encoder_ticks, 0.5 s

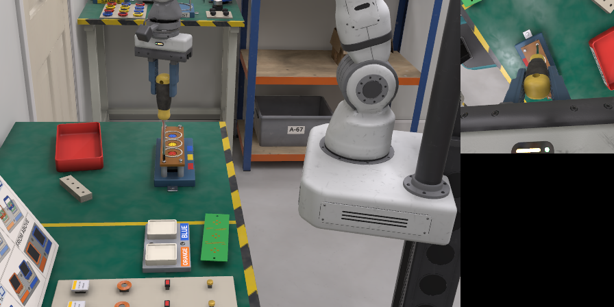R joints -11 11 117 0 51 104, 484 79 232, 1 0 -100, 100 -7 1, 31. Torso joints 500. Base. Camera 135 1241 691, 15 -88 -45, -98 -19 4
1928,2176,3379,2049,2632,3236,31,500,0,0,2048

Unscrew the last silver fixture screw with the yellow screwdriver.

1928,2183,3385,2049,2619,3151,0,499,0,0,2048
